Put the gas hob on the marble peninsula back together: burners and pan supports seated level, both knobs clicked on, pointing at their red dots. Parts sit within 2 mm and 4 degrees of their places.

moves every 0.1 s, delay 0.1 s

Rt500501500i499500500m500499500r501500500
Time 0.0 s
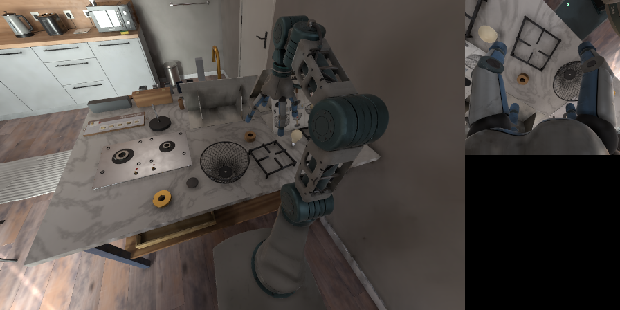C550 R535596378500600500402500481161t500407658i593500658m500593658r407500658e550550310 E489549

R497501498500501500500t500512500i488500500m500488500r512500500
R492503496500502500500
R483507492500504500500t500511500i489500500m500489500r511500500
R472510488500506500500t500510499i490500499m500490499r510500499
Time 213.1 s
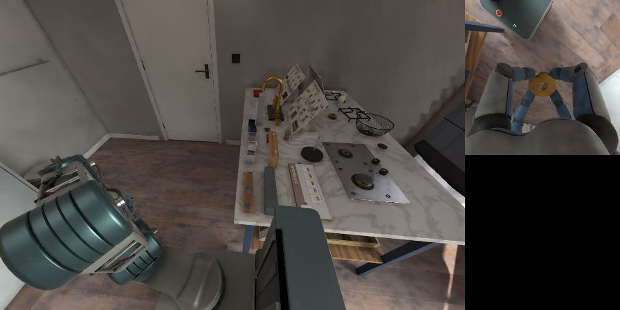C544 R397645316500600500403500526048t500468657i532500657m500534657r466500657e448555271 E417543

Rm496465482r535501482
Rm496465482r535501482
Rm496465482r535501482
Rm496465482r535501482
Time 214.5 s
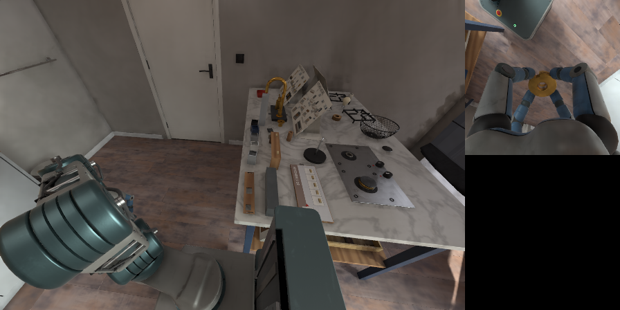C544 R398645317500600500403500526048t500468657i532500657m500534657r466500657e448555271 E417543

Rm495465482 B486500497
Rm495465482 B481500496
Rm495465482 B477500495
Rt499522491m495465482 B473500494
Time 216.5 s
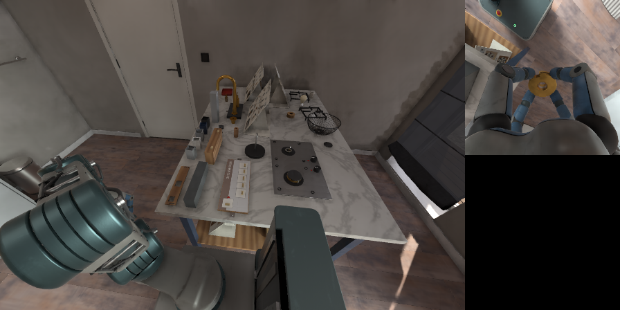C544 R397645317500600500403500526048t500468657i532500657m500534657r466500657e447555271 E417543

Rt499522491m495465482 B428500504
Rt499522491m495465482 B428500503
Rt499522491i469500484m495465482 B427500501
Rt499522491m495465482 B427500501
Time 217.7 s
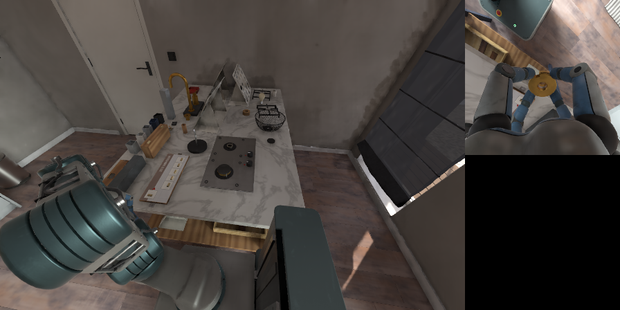C544 R397645317500600500403500526048t500468657i532500657m500534657r466500657e447555271 E417543

Rt499522491m495465482 B438500501
Rt499522491m495465482 B440500501
Rt499522491m495465482 B443500501
Rt499522491m495465482 B446500501
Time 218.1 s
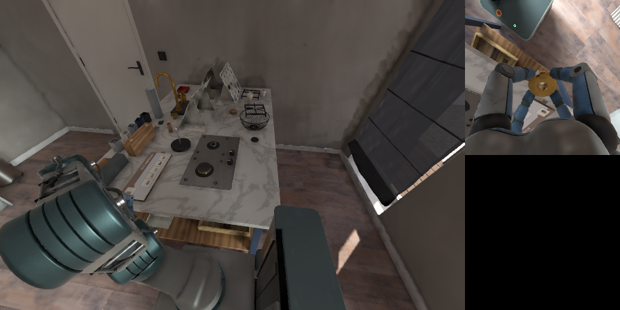C544 R397645317500600500403500526048t500468657i532500657m500534657r466500657e448555271 E417543

Rt499522491m495465482 B448500500
Rt499522491m495465482 B451500500
Rt499522491m495465482 B455500500
Rt499522491m495465482 B459500501
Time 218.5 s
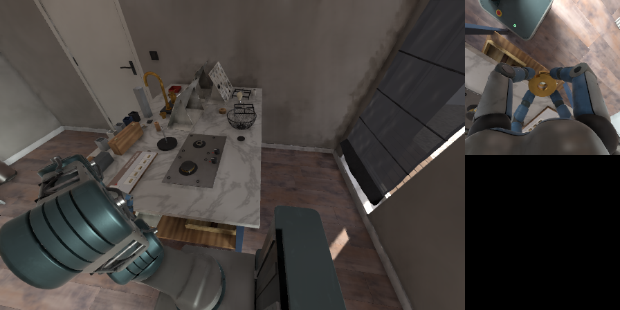C544 R397645317500600500403500526048t500468657i532500657m500534657r466500657e447555271 E417543

Rt499522491m495465482 B463500501
Rt499522491m495465482 B466500501
Rt499522491m495465482 B470500500
Rt499522491m495465482 B474500500
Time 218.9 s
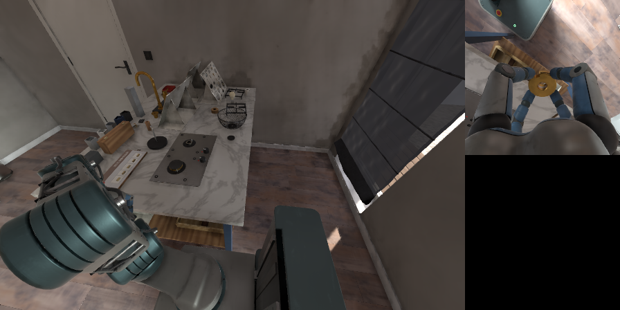C544 R397645317500600500403500526048t500468657i532500657m500534657r466500657e448555271 E417543

Rt499522491m495465482 B478500500
Rt499522491m495465482 B483500500
Rt499522491m495465482 B487500500
Rt499522491m495465482 B491500500
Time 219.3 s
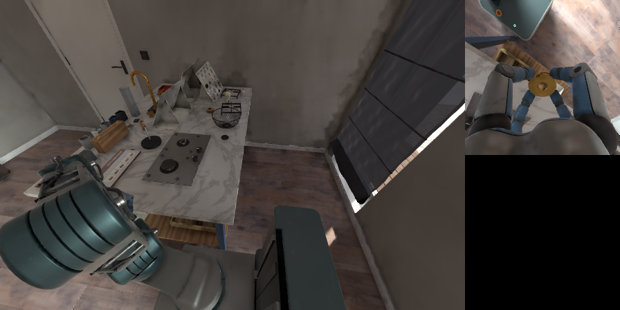C544 R397645317500600500403500526048t500468657i532500657m500534657r466500657e447555271 E417543

Rt499522491m495465482 B495500499
Rt499522491m495465482
Rt499522491m495465482
Rt499522491m495465482
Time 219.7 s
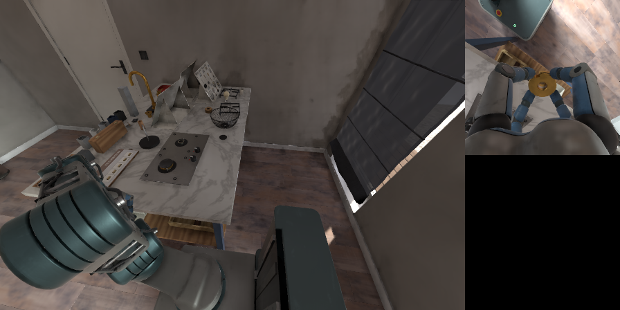C544 R397645317500600500403500526048t500468657i532500657m500534657r466500657e448555271 E417543

Rt499522491m495465482
Rt499522491m495465482
Rt499522491m495465482
Rt499522491m495465482
Rt499522491m495465482
Rt499522491m495465482
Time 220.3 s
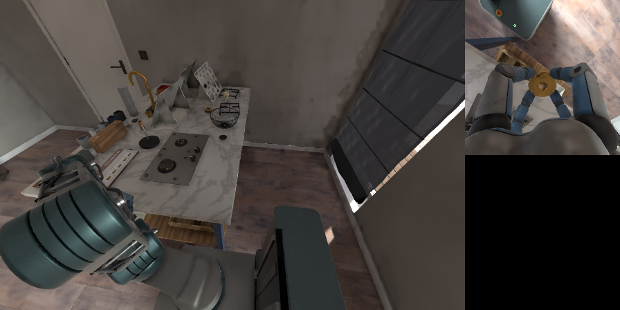C544 R397645317500600500403500526048t500468657i532500657m500534657r466500657e448555271 E417543

Rt499522491m495465482
Rt499522491m495465482
Rt499522491m495465482 B499500504
Rt499522491m495465482 B496500510
Rt499522491m495465482 B493500517
Rt499522491m495465482 B490500524
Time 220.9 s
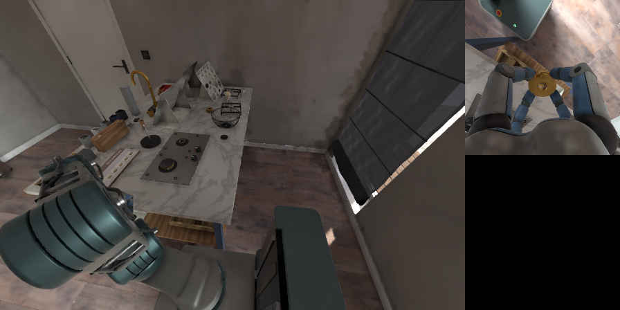C544 R398645317500600500403500526048t500468657i532500657m500534657r466500657e447555272 E417543

Rt499522491m495465482 B487500531
Rt499522491m495465482 B485499538
R500499499t499522491m495465482 B482499543
Rt499522491m495465482 B480499548
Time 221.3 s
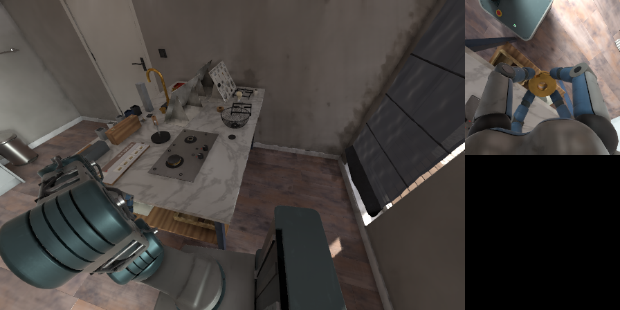C544 R397645317500600500403500526048t500468657i532500657m500534657r466500657e447555272 E417543

Rt499522491m495465482 B478499553
R500500500t499522491m495465482 B476499559
Rt499522491m495465482 B473498563
Rt499522491m495465482 B471498567
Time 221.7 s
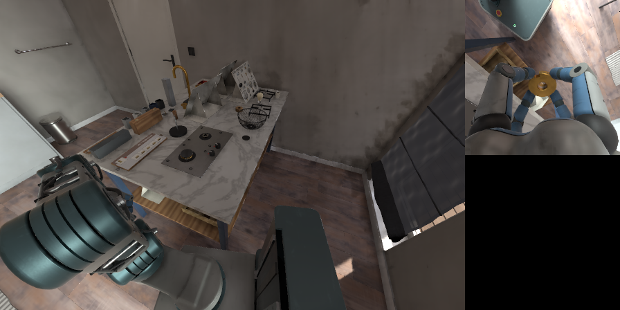C544 R397645316500600500403500526048t500468657i532500657m500534657r466500657e448555271 E417543

Rt499522491m495465482 B470498570
R500500500t499522491m494465482 B469498573
Rt499522491m494465482 B468497577
Rt499522491m494465482 B467497579
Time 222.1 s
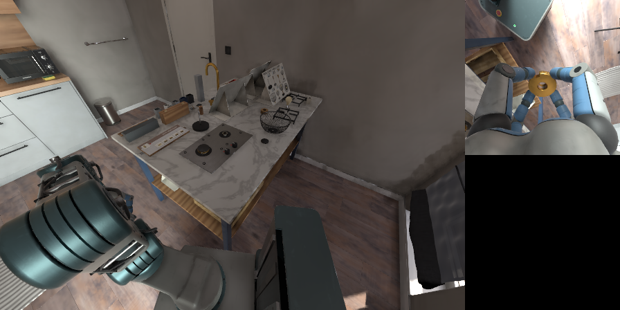C544 R397645316500600500403500526048t500468657i532500657m500534657r466500657e446555273 E417543

Rt499522491m494465482 B467497579
Rt499522491m494465482 B466497579
Rt499522491m494465482 B466497580
Rt499522491m494465482 B466497580
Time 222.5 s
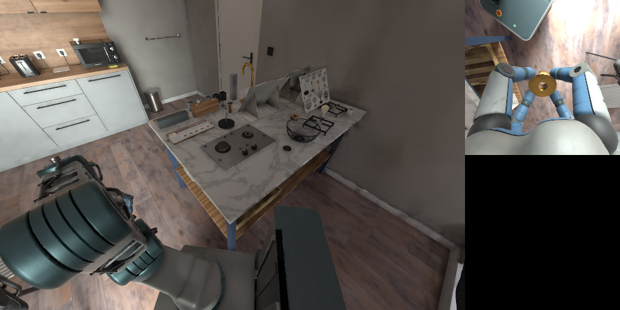C544 R397645316500600500403500526048t500468657i532500657m500534657r466500657e446555273 E417543

Rt499522491m494465482 B466497579
Rt499522491m494465482 B467497578
Rt499522491m494465482 B468497576
Rt499522491m494465482 B468497574
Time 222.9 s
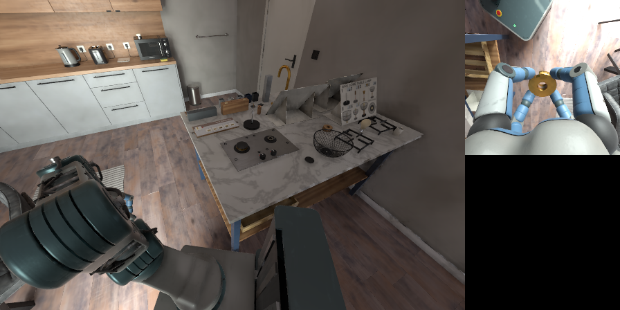C544 R397645316500600500403500526048t500468657i532500657m500534657r466500657e446555273 E417543

Rt499522491m494465482 B469497570
Rt499522491m494465482 B471498567
Rt499522491m494465482 B473498562
Rt499522491m494465482 B475498560
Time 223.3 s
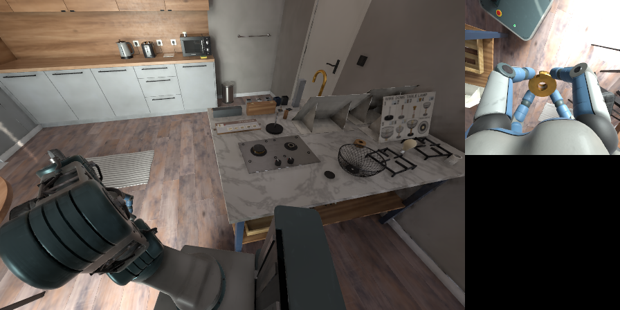C544 R397645316500600500403500526048t500468657i532500657m500534657r466500657e446555273 E417543

Rt499522491m494465482 B477498555
Rt499522491m494465482 B479498549
Rt499522491m494465482 B482498544
Rt499522491m494465482 B484498538
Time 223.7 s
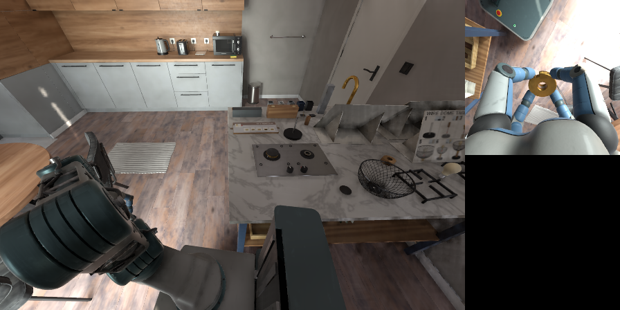C544 R397645316500600500403500526048t500468657i532500657m500534657r466500657e447555271 E417543

R500500501t499522491m494465482 B486499532
Rt499522491m494465482 B489499526
Rt499522491m494465482 B492499521
Rt499522491m494465482 B495499515
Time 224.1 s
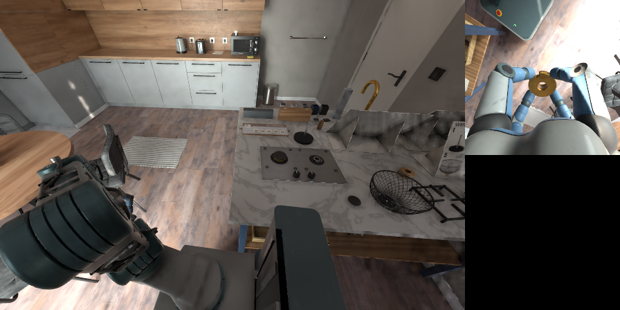C544 R397645317500600500403500526048t500468657i532500657m500534657r466500657e447555272 E417543

Rt499522491m494465482 B498499508
Rt499522491m494465482
Rt499522491m494465482
Rt499522491m494465482
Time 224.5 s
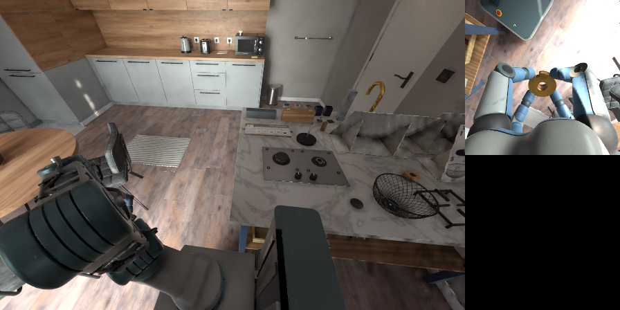C544 R397645317500600500403500526048t500468657i532500657m500534657r466500657e448555271 E417543

Rt499522491m494465482
Rt499522491m494465482
Rt499522491m494465482
Rt499522491m494465482
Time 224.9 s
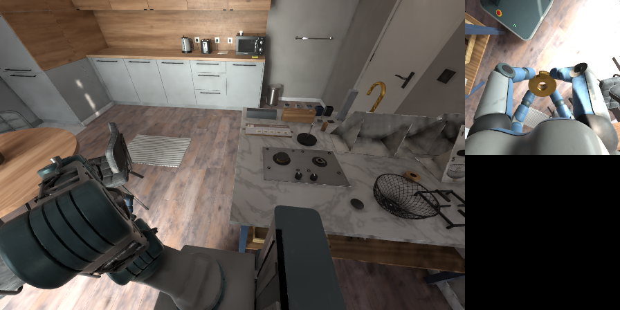C544 R397645317500600500403500526048t500468657i532500657m500534657r466500657e448555271 E417543

Rt499522491m494465482
Rt499522491m494465482
Rt499522491m494465482
Rt499522491m494465482 B499500500
Rt499522491m494465482 B496500500
Rt499522491m494465482 B490500500
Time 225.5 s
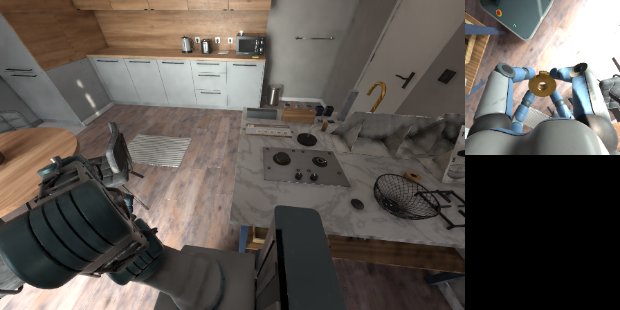C544 R397645317500600500403500526048t500468657i532500657m500534657r466500657e448555271 E417543

Rt499522491m494465482 B483500498
Rt499521491m494465482 B476500495
Rt499521491m494465482 B470501493
Rt499522491i470500484m494465482 B464501492
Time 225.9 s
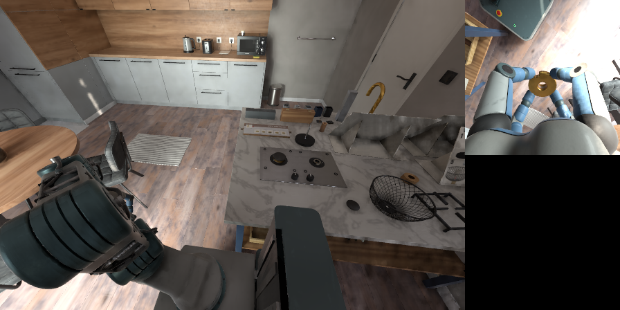C544 R397645317500600500403500526048t500468657i532500657m500534657r466500657e446555272 E417543

Rt499522491m494465482 B458501494
Rt499522491m494465482r536500481 B452501495
Rt499521491m494465482 B448501496
Rt499521491m494465482 B444502496
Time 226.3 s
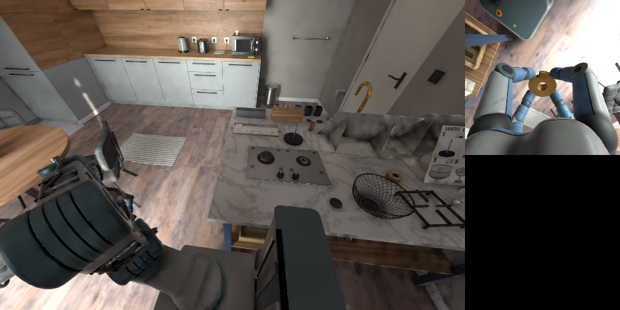C544 R397645317500600500403500526048t500468657i533500657m500534657r466500657e445555272 E417543

Rt499521491m494465482 B439502497
Rt499522491m494465482 B436502500
Rt499522491m494465482 B434501502
Rt499521491m494465482 B432501503
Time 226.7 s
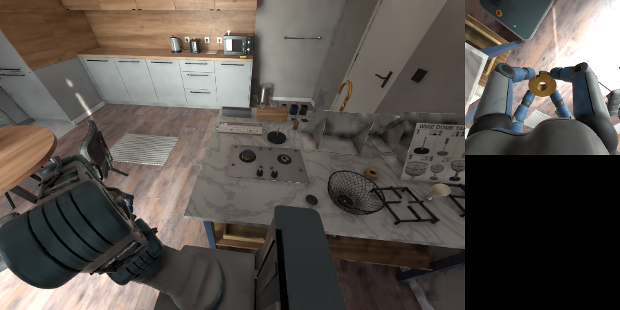C544 R397645317500600500403500526048t500468657i533500657m500534657r466500657e448555271 E417543

Rt499521491m494465482 B430501503
Rt499521491m494465482 B430501503
Rt499522491m494465482 B430501503
Rt499522491m494465482 B431501503
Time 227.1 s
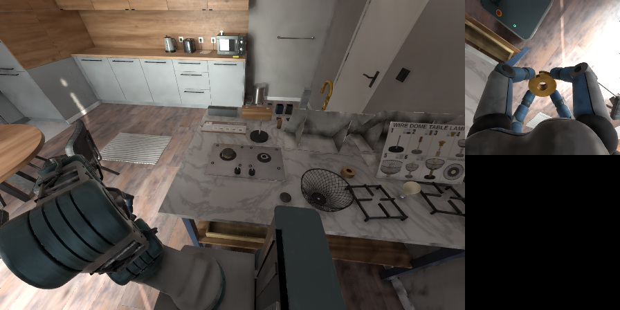C544 R397645317500600500403500526048t500468657i533500657m500534657r466500657e443555272 E417543

Rt499521491m494465482 B432501504
Rt499521491m494465482 B434500504
Rt499521491m494465482 B437500504
Rt499522491m494465482 B440500502
